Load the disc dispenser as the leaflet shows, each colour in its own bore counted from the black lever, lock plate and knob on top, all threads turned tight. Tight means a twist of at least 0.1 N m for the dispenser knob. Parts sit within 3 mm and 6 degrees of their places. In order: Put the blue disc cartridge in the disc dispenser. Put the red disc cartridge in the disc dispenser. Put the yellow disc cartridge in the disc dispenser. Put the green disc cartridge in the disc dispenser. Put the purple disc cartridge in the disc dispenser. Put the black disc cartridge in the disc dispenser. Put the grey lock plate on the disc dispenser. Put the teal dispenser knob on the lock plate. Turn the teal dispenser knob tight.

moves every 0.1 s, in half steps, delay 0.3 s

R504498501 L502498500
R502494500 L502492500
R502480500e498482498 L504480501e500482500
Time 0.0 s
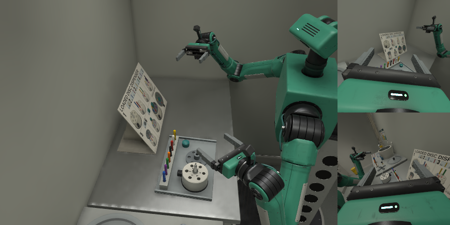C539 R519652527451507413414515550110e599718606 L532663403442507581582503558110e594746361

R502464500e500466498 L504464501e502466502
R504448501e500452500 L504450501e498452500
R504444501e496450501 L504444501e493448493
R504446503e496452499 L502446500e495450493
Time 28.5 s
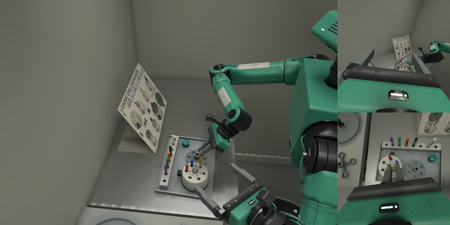C539 R526707432437577496494500600011e559675526 L526643353442507581582503558110e588726311

R502532502e505510503
R502540502e508518502
R504546501e510526502
R504538501e508522502
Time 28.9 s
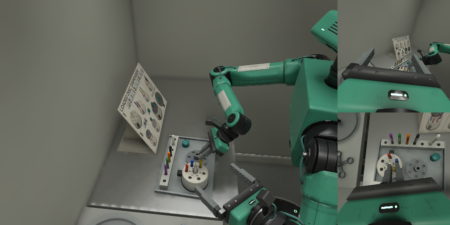C539 R526713432437577496494500600011e560677527 L526643353442507581582503558110e588726311

R502524500e504512501
R502512502
R504506503
hold
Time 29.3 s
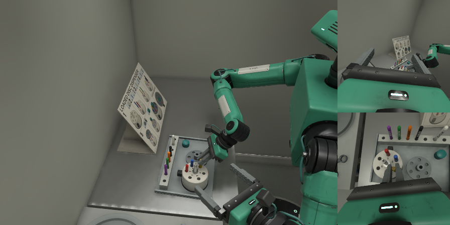C539 R526721432437577496494500600011e562681527 L526643353442507581582503558110e588726311

hold
R502504500500500498509
hold
hold
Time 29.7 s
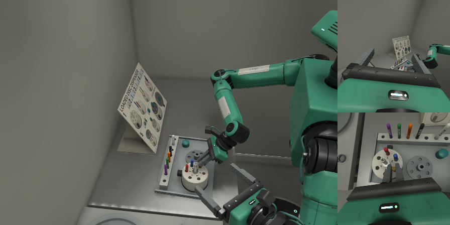C539 R526723432436577496494500600011e562682527 L526643353442507581582503558110e588726311

hold
R504490503
R504480503
R502462502
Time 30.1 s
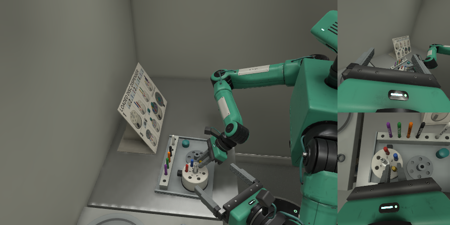C539 R526724432437578496494500600020e562682527 L526643353442507581582503557110e588726311

R502438500
R483432503500496500505
R451448510500492502500
R422474521500488502500
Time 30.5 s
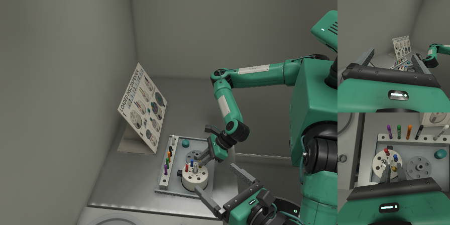C539 R526720432437577496494500600020e561681527 L526643353442507581582503558110e588726311

R409492524500486502500e506472530
R403500523500484502500
R406506521499482504500
R421516516499486504500
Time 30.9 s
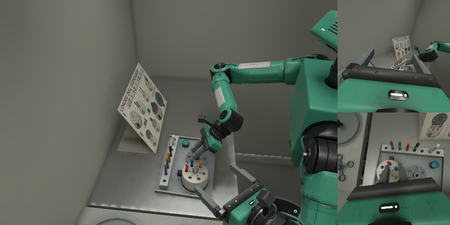C539 R517710434437577493489500599025e561674530 L526643353442507581582503558110e588726311

R444528515500490502500
R472532508
R489526504
R500516500
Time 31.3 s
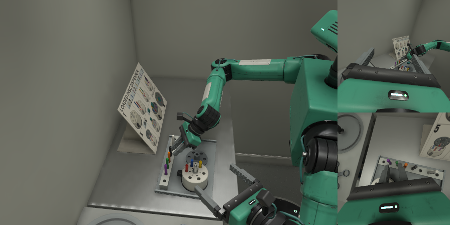C539 R497711438437576486478500598025e562671534 L526643353442507581582503558110e588726311

R502508500
R502504502
hold
hold
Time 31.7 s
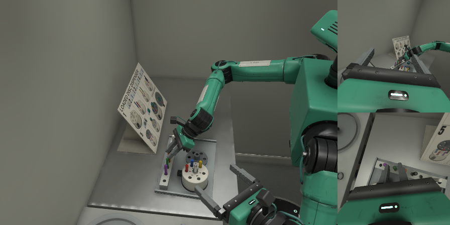C539 R493717439437576485476500597025e562674534 L526643353442507581582503558110e588726311

hold
R500506500
R496514499
R494526499
R492530498
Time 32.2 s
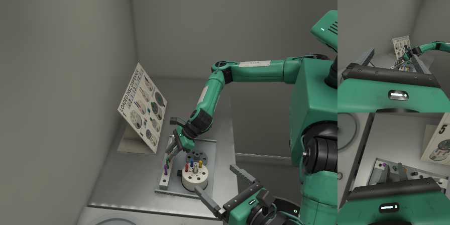C539 R493718439437576485476500597025e563674534 L526643353442507581582503557110e588726311

R494526499
R498514500
R502508500
R502504500
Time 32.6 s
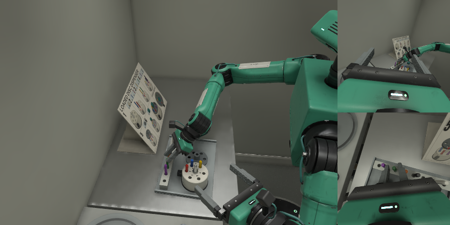C539 R491723439437576485476500597025e563677533 L526643353442507581582503558110e588726311

hold
hold
R502498502500500500484
hold
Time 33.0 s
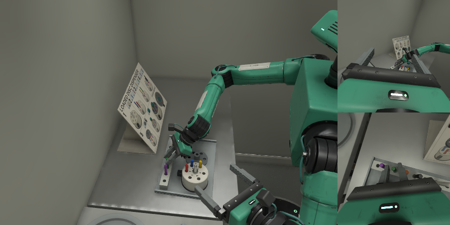C539 R491725439437576485476500597025e563679532 L526643353442507581582503558110e588726311

hold
R504498501
Re500496502
hold
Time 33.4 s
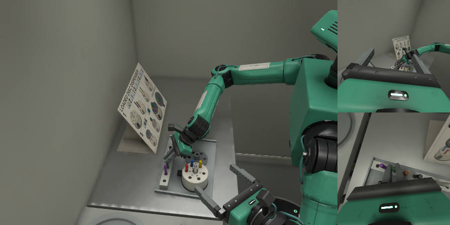C539 R491726439437576485476500597011e563679532 L526643353442507581582503558110e588726311

hold
hold
hold
R502486500
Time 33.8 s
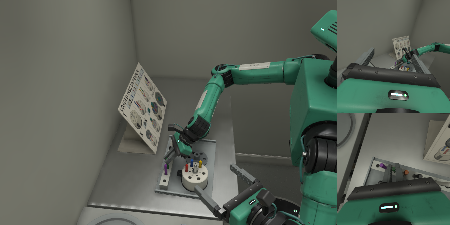C539 R491726439437576485476500597011e563678532 L526643353442507581582503558110e588726311

R502470500
R502442500
R502420502e489458504
R502402502e487444505
R504396501e487440503
R518396493e489446502
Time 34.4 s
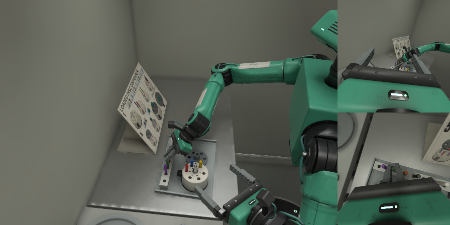C539 R491720439437576485476500597011e562675532 L526643353442507581582503557110e588726311

R537404487e490450498
R564436476e493470496
R587468467e492488488
R600490461e491498484
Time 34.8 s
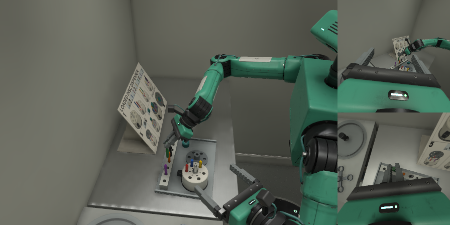C539 R492699438437576485476500597011e560664533 L526643353442507582582503557110e588726311

R602498462
R602502462
R598506463
R577528471
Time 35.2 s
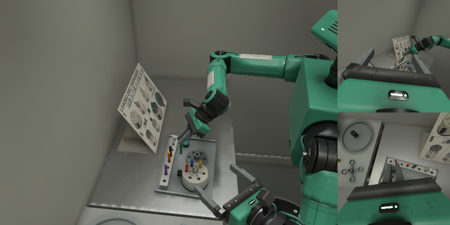C539 R508691432437576485476500597011e558659531 L526643353442507582582503557110e588726311

R551550482
R524560493
R511558498
R504542501
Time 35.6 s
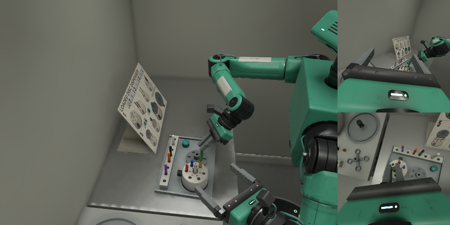C539 R527693424437576485476499597011e556662525 L526643353442507582582503557110e588726311

R504524501
R502512500e502502502
R502506502
R502502502
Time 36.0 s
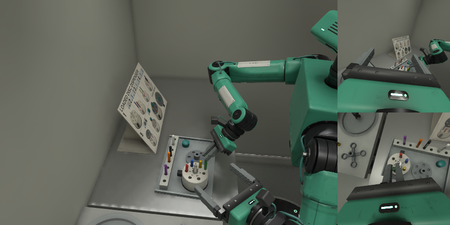C539 R530705423437576485476500597011e557669524 L526643353442507582582503557110e588726311

hold
hold
hold
R500506502
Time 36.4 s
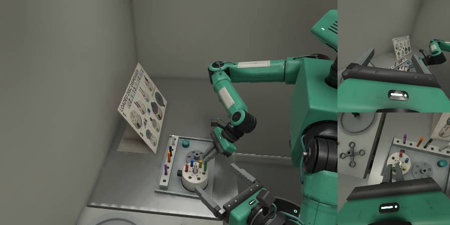C539 R530707423437576485476500597011e557669524 L526643353442507581582503558110e589726311

R498514502
R498520502
R498520502
R502526502
R502534500
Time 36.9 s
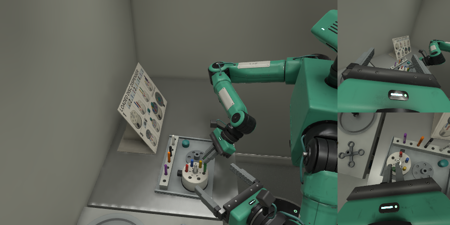C539 R529709423437576485476500597011e557670524 L526643353442507581582503558110e589726311

R504540501
R502544500
R502536502
R502524502
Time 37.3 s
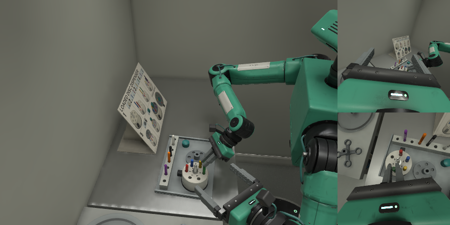C539 R529714423437576485476499597011e558674524 L526643353442507581582503557110e589726311

R504512501
R504506501
hold
hold
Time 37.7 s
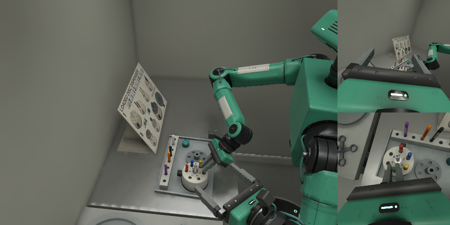C539 R529722423437576485476500597011e560678524 L526643353442507581582503558110e589726311

R502502500498500500509
Re498494502
hold
hold
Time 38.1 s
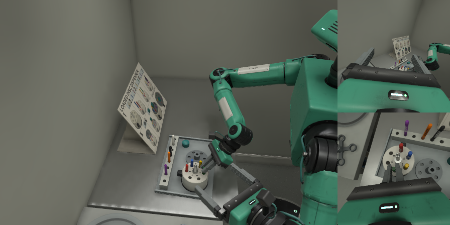C539 R529723423437576485476500597011e560679524 L526643353442507581582503557110e589726311

R504490503
R504478503
R500456502
R498428502
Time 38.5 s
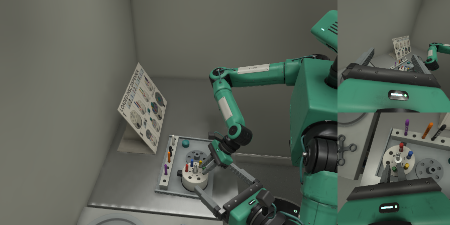C539 R529723423437576484476500597020e560678524 L526643353442507581582503558110e588726311

R481428504500492500505
R453456509500476502500
R431486516500466502500
R423498519500462502500e518472553
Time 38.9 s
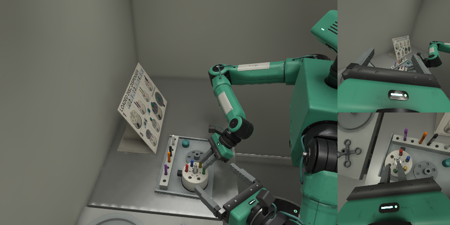C539 R528713423437576484475500597020e558674525 L526643353442507581582503558110e588726311

R419500516500460502500e515472544
R419500516498460502500e512474531
R423502517498462502500
R427506518498462502500
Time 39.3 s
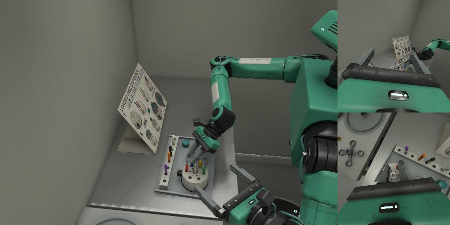C539 R514710426442576470453500588025e560667533 L526643353442507581582503557110e588726311

R438514514498466502500
R452524513500476502500
R472528508500486502500
R489526504
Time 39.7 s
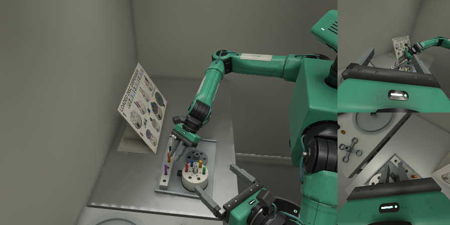C539 R497711429452575454431500572025e562662539 L526643353442507581582503558110e588726311

R500518502
R502510500
R502504500
hold
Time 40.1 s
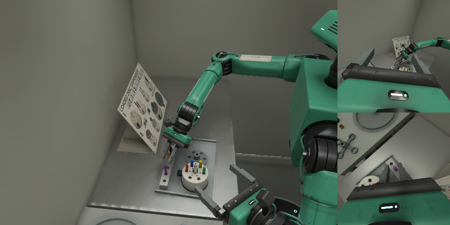C539 R492717431456574450425500566025e562664538 L526643353442507581582503558110e588726311

hold
hold
R500506500
R497514495e494502489
R495526493
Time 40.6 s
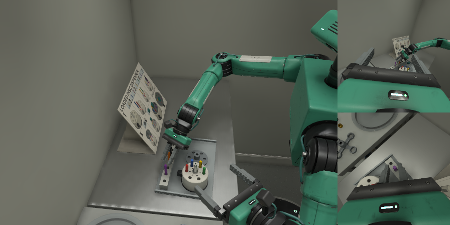C539 R491718431456574450425500566025e562665538 L526643353442507581582503557110e588726311

R495530493
R496526497
R500516498
R502508500
